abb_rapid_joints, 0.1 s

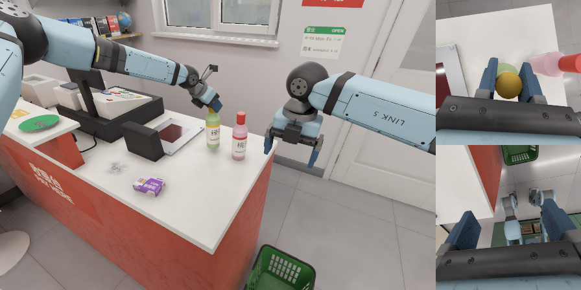R joints 90 3 -85 80 -91 95 -103, 583 93 230, 0 0 -100, 0 -100 0, 94. L joints -64 134 42 80 113 -27 2, 786 425 202, 61 -22 -76, -34 -94 0, 31. Torso joints 308. Camera 145 44 536, 71 41 -57, 50 -87 0
T_ROB_R: MoveAbsJ [90.1,3.3,-84.7,79.9,-90.8,95.3,-103.4], vmax, fine, tool0;
T_ROB_R: g_MoveTo 94.0;
T_ROB_L: MoveAbsJ [-63.6,134.1,41.7,79.7,113.4,-26.6,1.9], vmax, fine, tool0;
T_ROB_L: g_MoveTo 31.5;
Set_torso [308.2];

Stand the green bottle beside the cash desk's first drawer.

T_ROB_R: MoveAbsJ [90.1,3.4,-84.6,80.0,-90.8,95.3,-103.4], vmax, fine, tool0;
T_ROB_L: MoveAbsJ [-64.3,134.2,41.4,79.6,113.0,-25.7,2.2], vmax, fine, tool0;
T_ROB_L: g_MoveTo 0.0;
